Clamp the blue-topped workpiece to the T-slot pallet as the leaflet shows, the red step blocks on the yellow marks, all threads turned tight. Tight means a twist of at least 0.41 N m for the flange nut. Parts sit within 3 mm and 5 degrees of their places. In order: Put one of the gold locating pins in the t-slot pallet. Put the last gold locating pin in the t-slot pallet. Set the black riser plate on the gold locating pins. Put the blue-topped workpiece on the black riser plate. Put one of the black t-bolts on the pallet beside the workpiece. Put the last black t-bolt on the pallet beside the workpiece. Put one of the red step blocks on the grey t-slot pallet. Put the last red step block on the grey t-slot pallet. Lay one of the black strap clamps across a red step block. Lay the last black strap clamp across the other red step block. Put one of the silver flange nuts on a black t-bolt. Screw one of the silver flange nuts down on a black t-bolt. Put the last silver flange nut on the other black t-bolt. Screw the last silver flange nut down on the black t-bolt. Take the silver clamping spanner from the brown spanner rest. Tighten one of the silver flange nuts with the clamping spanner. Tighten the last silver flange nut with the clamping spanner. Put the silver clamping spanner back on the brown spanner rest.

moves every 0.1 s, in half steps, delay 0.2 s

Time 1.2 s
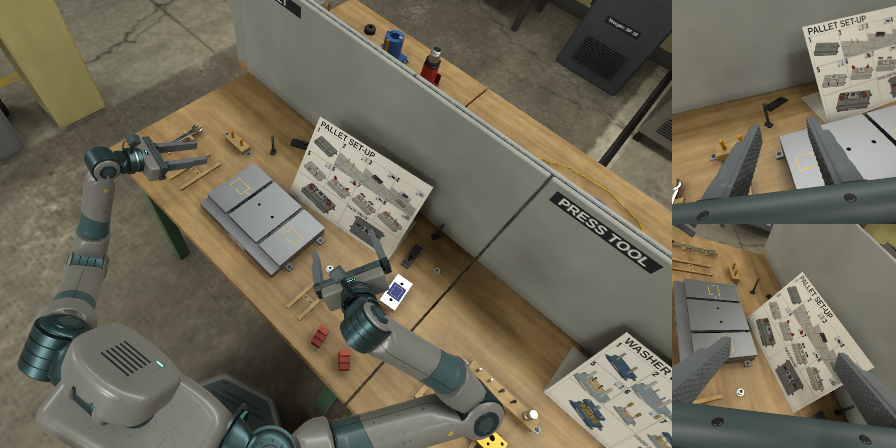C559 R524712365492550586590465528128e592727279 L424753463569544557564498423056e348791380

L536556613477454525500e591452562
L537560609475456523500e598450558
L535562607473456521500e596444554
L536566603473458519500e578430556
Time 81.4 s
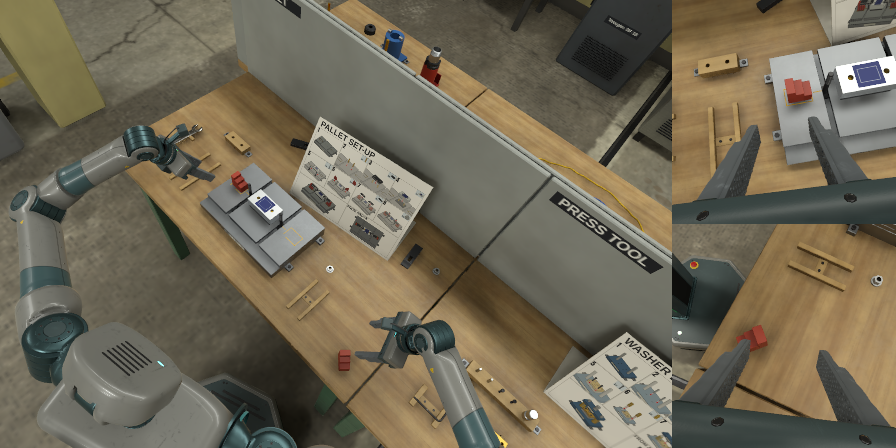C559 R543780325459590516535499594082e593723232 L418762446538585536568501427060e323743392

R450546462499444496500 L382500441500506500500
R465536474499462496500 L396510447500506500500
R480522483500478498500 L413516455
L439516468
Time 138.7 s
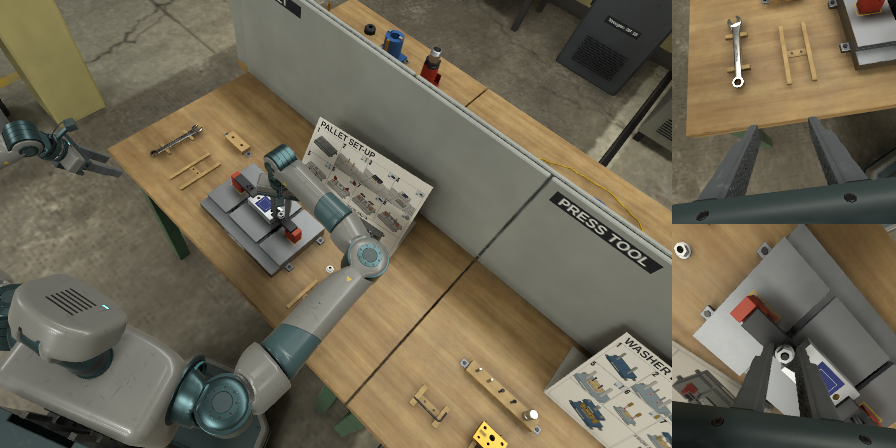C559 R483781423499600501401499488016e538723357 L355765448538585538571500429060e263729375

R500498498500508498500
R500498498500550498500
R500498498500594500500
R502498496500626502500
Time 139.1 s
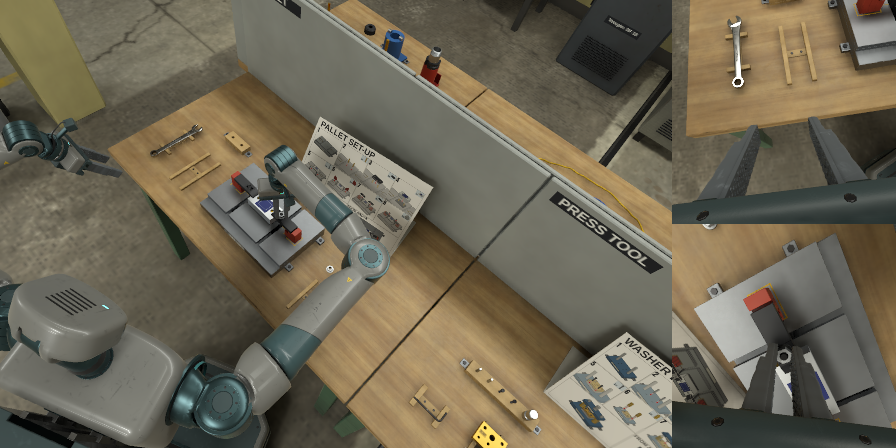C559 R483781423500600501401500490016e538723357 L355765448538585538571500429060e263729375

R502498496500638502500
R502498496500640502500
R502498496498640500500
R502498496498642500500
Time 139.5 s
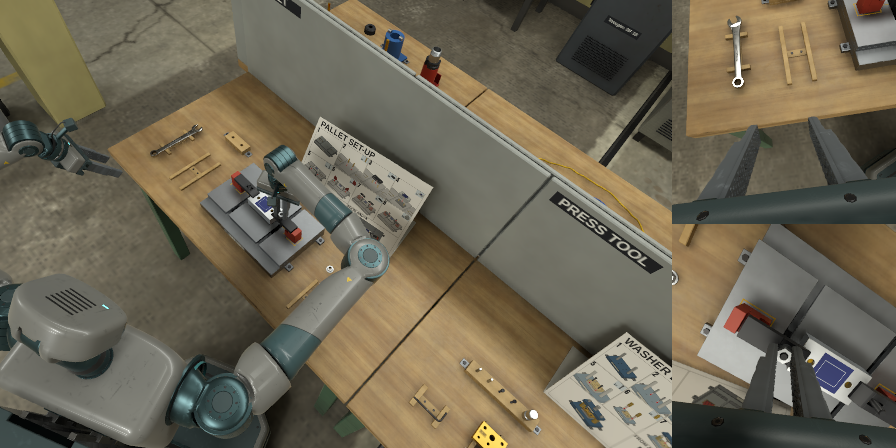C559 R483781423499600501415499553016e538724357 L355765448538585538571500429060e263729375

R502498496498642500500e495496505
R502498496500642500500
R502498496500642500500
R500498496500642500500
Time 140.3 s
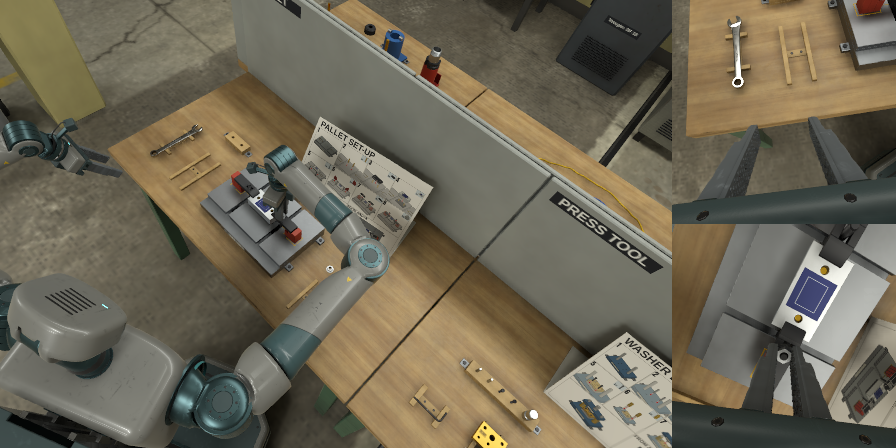C559 R483781423500600500561500580016e537723358 L355765448538585538571500429060e263729375

R502498496500642500500
R502498496500642500500e500496502
R502498496500642500500
R500498496500642500500
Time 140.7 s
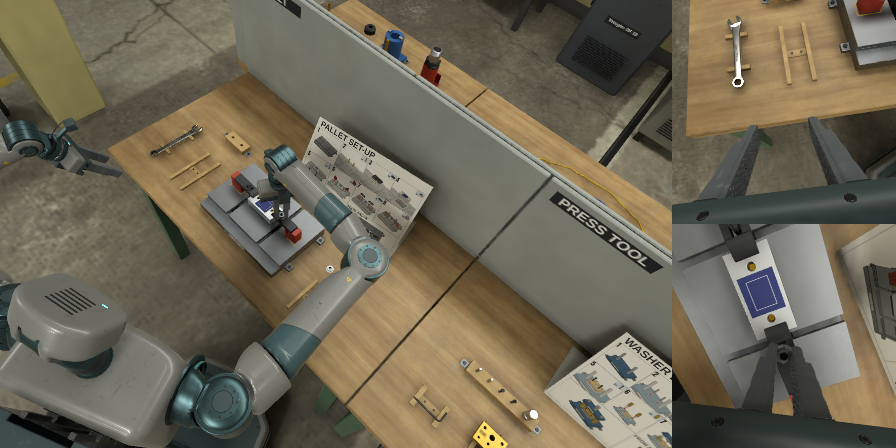C559 R483781423499600500600501499016e538724357 L355765448538585538571500429060e263729375

R500498496500642500500
R500498496500642500500
R502498496498640500500
R502498496498640500500
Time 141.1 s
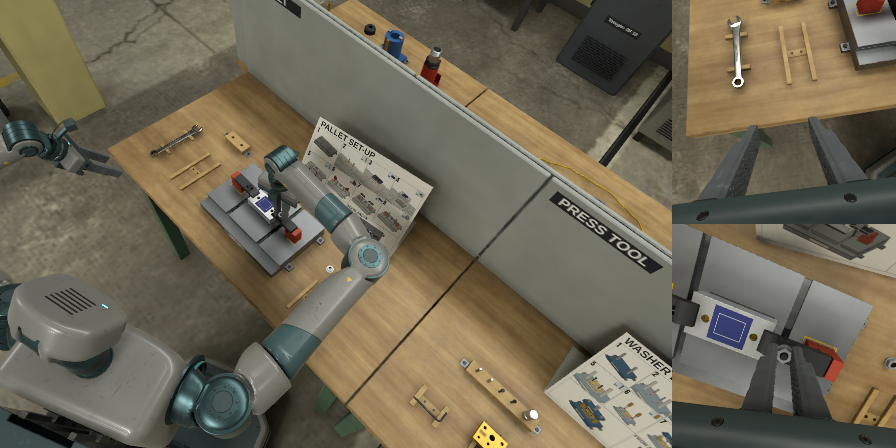C559 R483781423499600501574501432016e538724357 L355765448538585538571500429060e263729375

R502498496498642500500
R500498496500638500500
R500498498500600500500
R502498498500554500500
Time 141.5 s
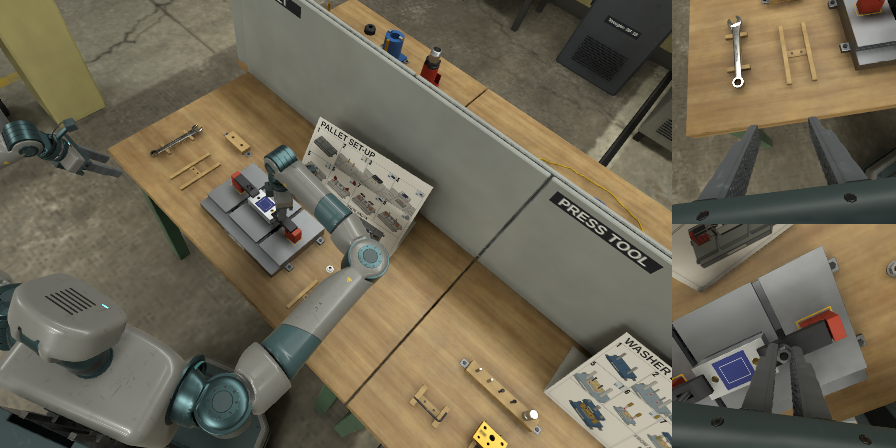C559 R483781423500600501490501400016e538724357 L355765448538585538571500429060e263729375

hold
hold
hold
R500498496500500500512
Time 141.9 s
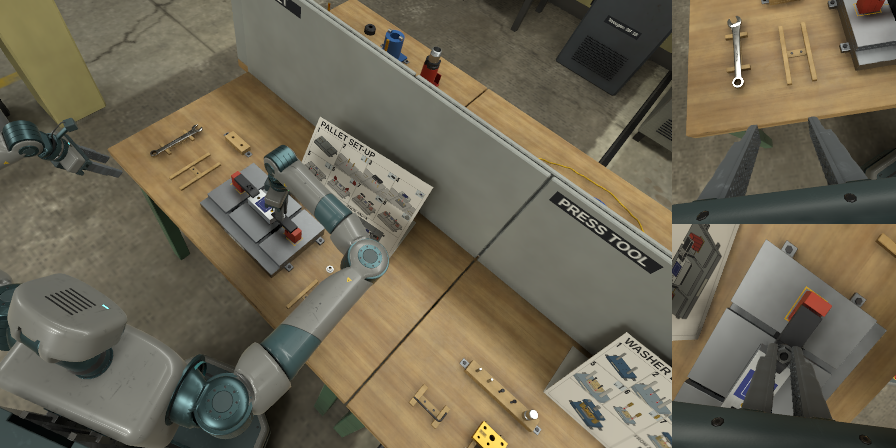C559 R483781423499600500467500406016e538724357 L355765448538585538571500429060e263729375

hold
R500498496500496500500
R502498498500460498500
R502498498500414498500
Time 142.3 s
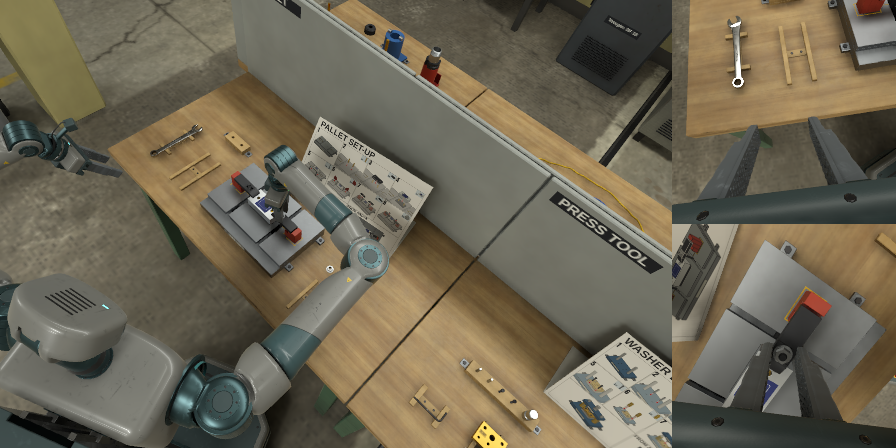C559 R483781423499600500467500406028e538724357 L355765448538585538571500429060e263729375

R502498498502378500500
R502498498502364500500
R502500498500360500500
R500500498500358498500
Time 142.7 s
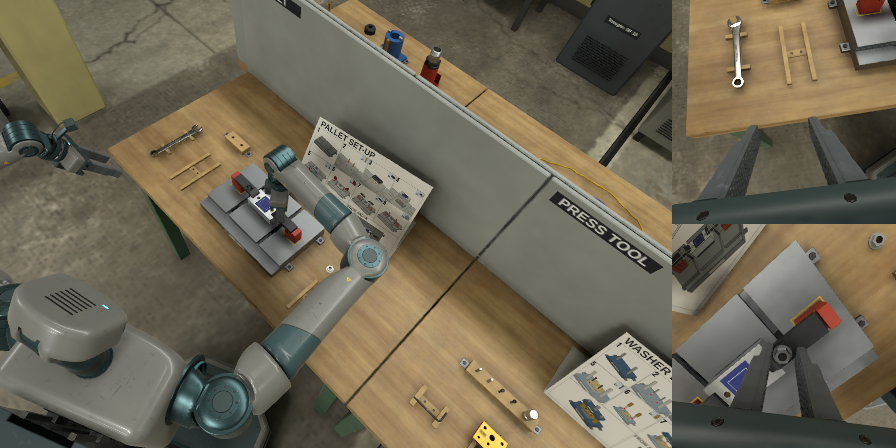C559 R483781423500600500515500401028e538724357 L355765448538585538571500429060e263729375

R500498498500358500500
R500498498502358500500
R500498498502358500500
R502498496502358500500
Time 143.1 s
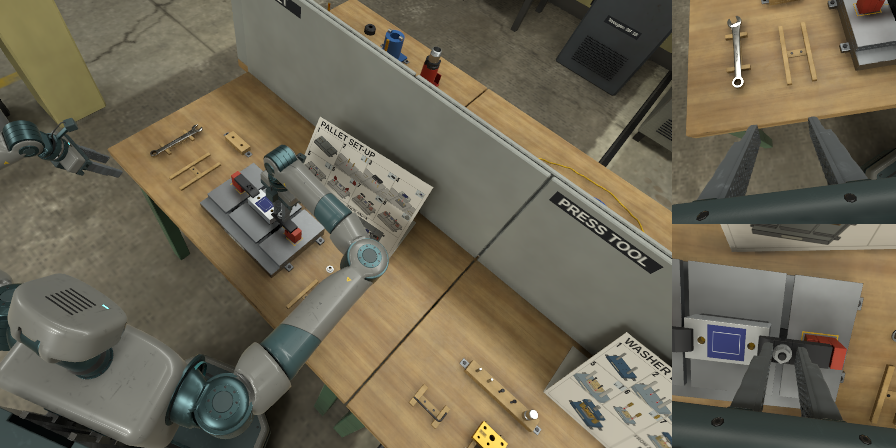C559 R483781423500600500583500445028e537724358 L355765448538585538571500429060e263729375

R502498496500360500500e500494502
R502498496500360500500
R500498498500360498500
R500498498500358498500
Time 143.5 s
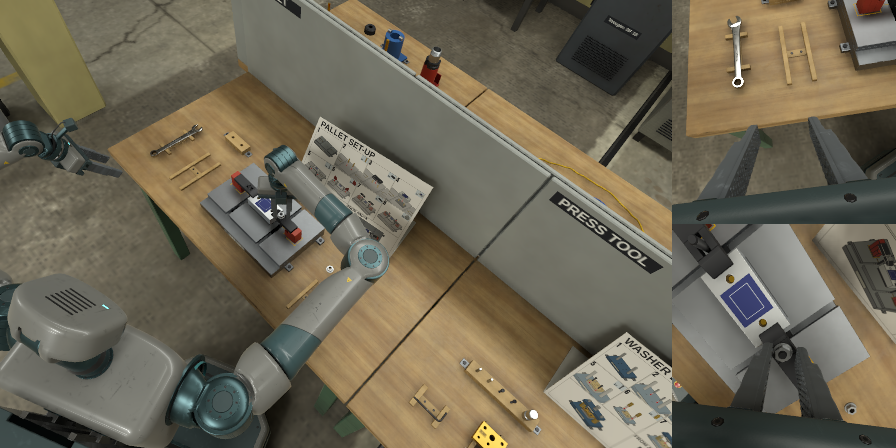C559 R483781423500600500597500524028e538723357 L355765448538585538571500429060e263729375

R500498498500358500500
R500498496500358500500
R500498496500358500500
R502498496502358500500
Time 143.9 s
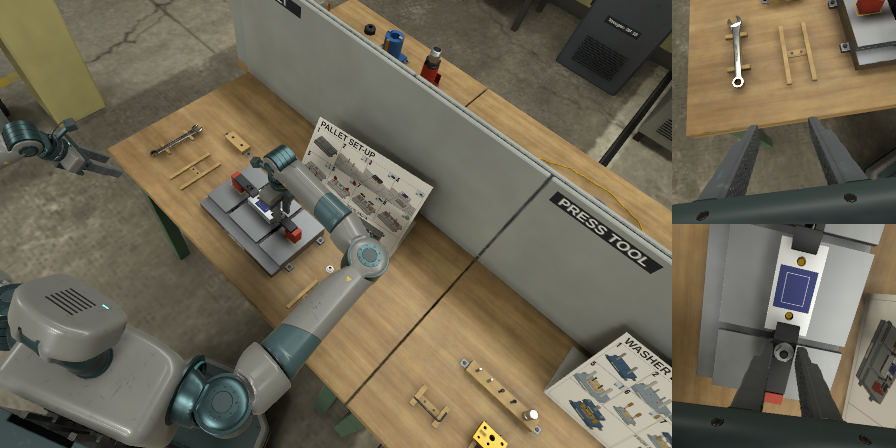C559 R483781423500600500538500592028e537723358 L355765448538585538571500429060e263729375

R502498498500358500500
R502498498500360500500
R500498498500360500500
R500498498500358500500
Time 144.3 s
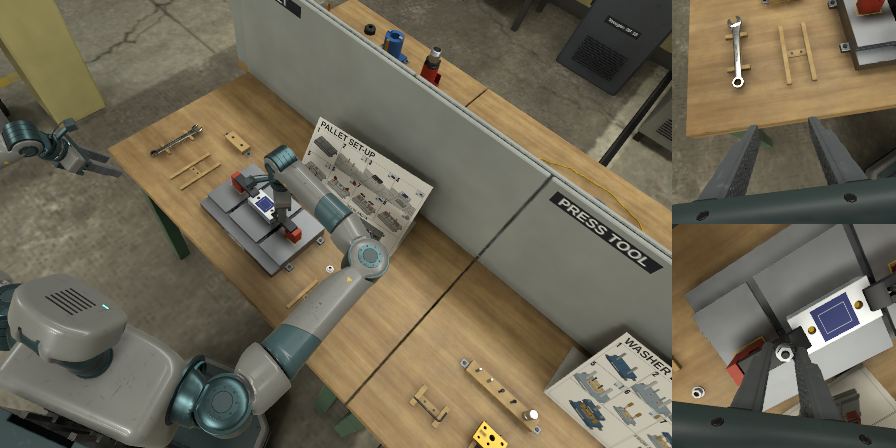C559 R483781423500600500457500591028e538723357 L355765448538585538571500429060e263729375

R500498496502358500500
R500498496502358498500
R502498496502360498472
R502498498500392498500
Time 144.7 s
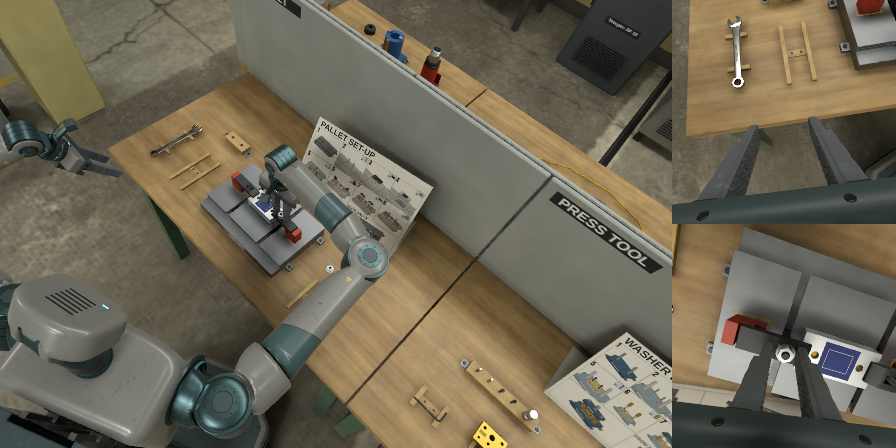C559 R483781423499600501404499530028e538724357 L355765448538585538571500429060e263729375

R502498498500436500500
hold
R500498498500496500500
R500498496500532500500
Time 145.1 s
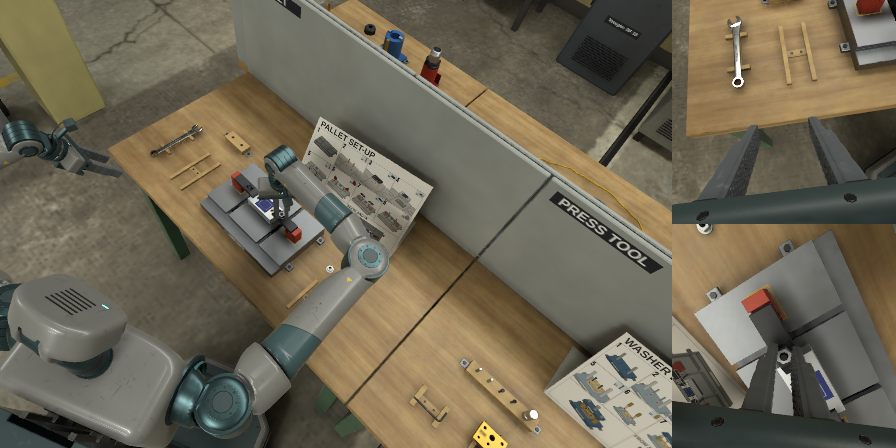C559 R483781423500600500402500482016e538724357 L355765448538585538571500429060e263729375

R500498496500578500500
R500498496500616500500e498498504
R500498498500634500500
R502498498500640500500
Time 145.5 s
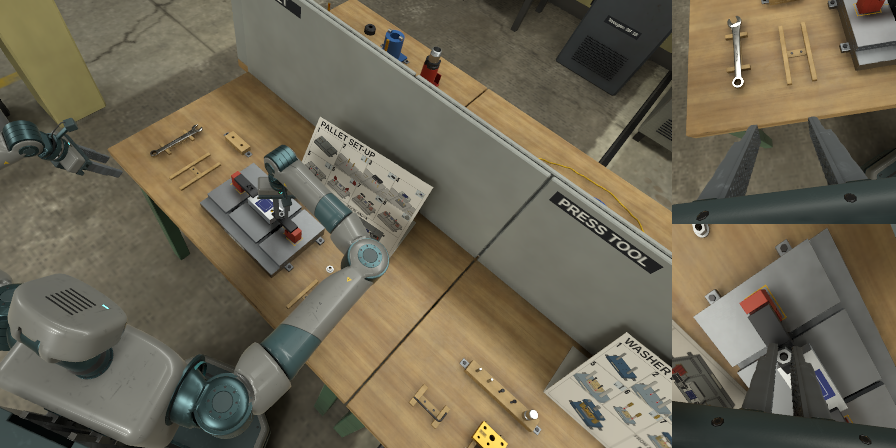C559 R483781423500600500401500517016e538724357 L355765448538585538571500429060e263729375

R502498496500642500500
R502498496500642500500
R502498496500642500500
R502498496500642500500
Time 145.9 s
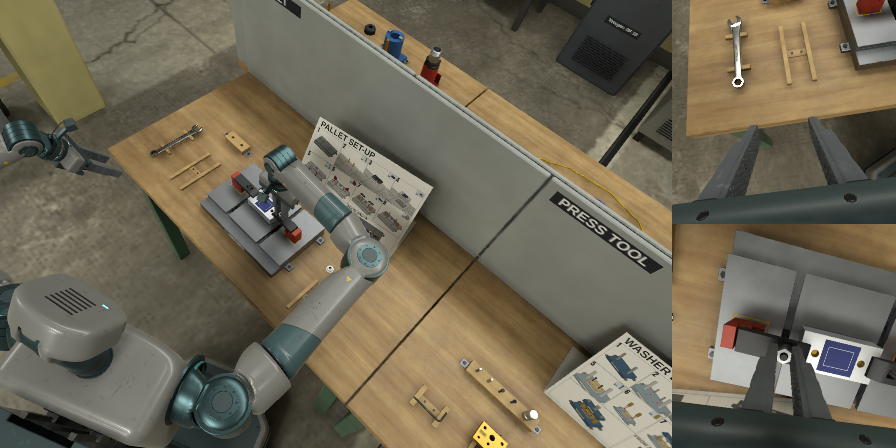C559 R483781423500600501445499584016e538724357 L355765448538585538571500429060e263729375

R500498496500642500500e498498504
R500498496500642500500
R500498496500642500500
R500498496500640502500
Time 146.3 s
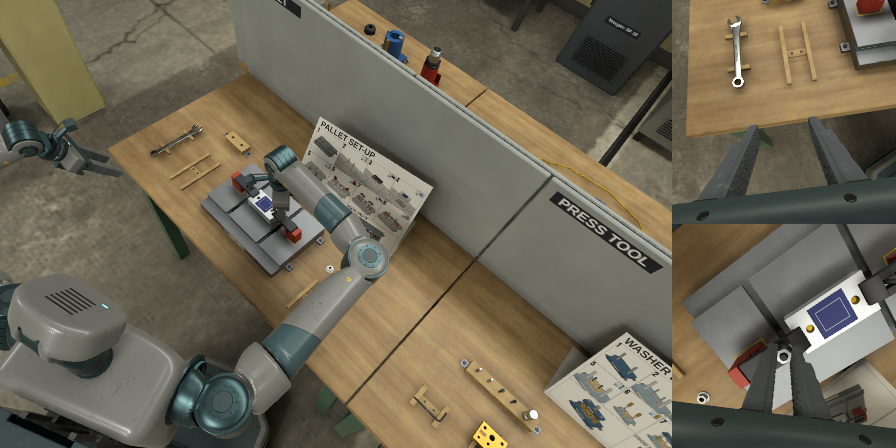C559 R483781423500600501525499597016e538723358 L355765448538585538571500429060e263729375

R500498496500640502500
R500498496500642500500
R501498494500642500500
R501498494500642500500
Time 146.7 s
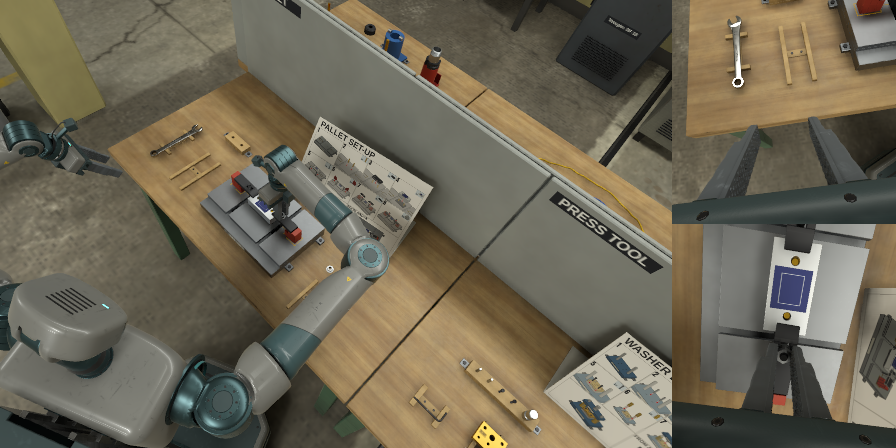C559 R483781423499600501588500547016e538724357 L355765448538585538571500429060e263729375

R501498494500642500500e498496504
R501498494498642500500
R501498494498642502500
R501498494498640502500
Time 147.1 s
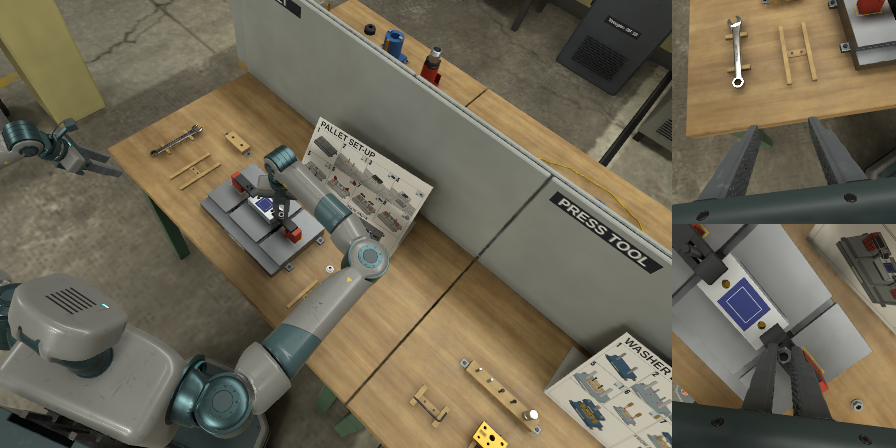C559 R483781423500600501597501476016e538723357 L355765448538585538571500429060e263729375

R501498494498640502500
R501498494498640500500
R501498494498642500500
R501498494498642500500
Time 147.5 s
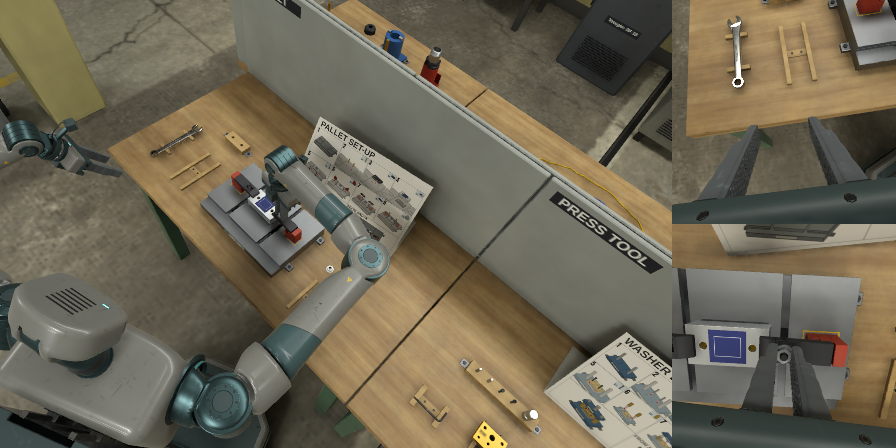C559 R483781423499600501548501412016e538724357 L355765448538585538571500429060e263729375

R501498494498618500500
R501498494498572500500
hold
hold
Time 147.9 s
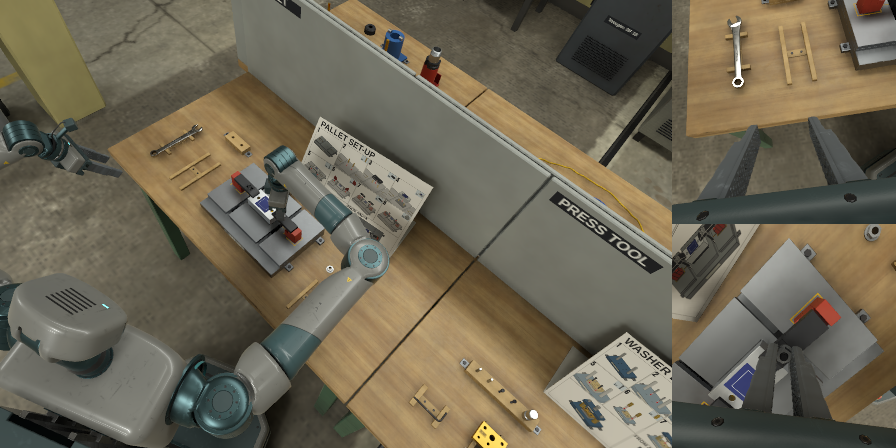C559 R483781423500600501470501405016e538724357 L355765448538585538571500429060e263729375

R500498496500502500500
hold
hold
R500498496500500500512
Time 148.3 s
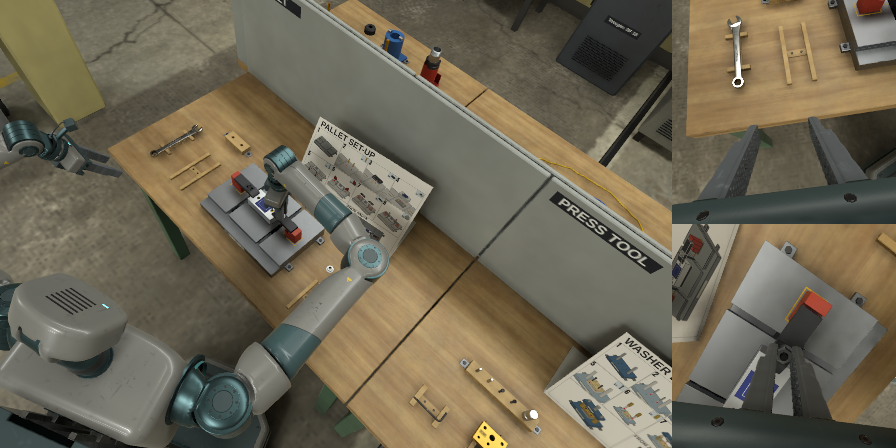C559 R483781423500600501466501406016e538724357 L355765448538585538571500429060e263729375

hold
hold
hold
R500500498500492500500
R502498498500452500500
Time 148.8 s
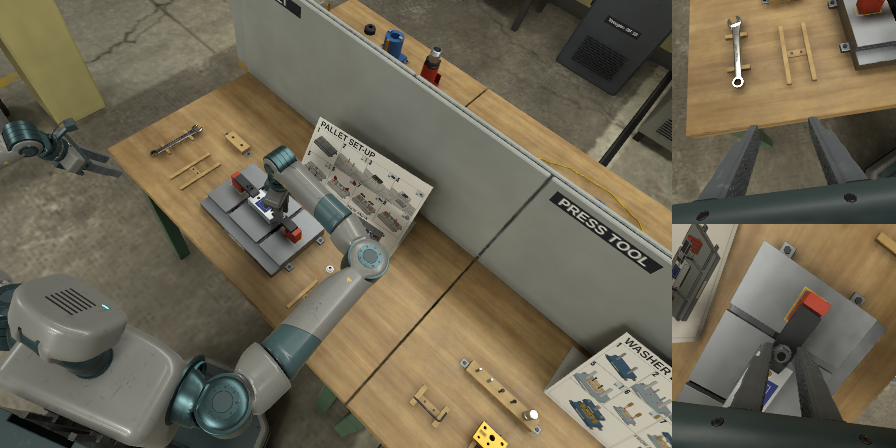C559 R483781423500600501466501406028e538724357 L355765448538585538571500429060e263729375

R502498498500408500500
R504498499500376500500
R502498498500364500500
R502498498500360500500
